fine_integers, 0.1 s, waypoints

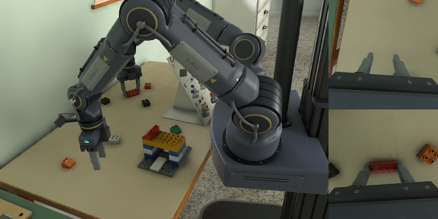R 579 -387 18, 0 1 -100, -77 -64 0, 62. L 503 198 80, 0 0 -100, 9 -100 0, 47. Base. Camera 141 846 639, 20 -85 -49, -98 -18 -7
57949,-38715,1805,-28378,13364,26,6237,50280,19782,8047,-31380,-1392,-19,4746,0,0,0

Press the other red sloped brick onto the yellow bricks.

55553,-34837,5079,-28422,13379,29,5249,50287,19791,8039,-31383,-1393,-15,4746,-45,-10,-2
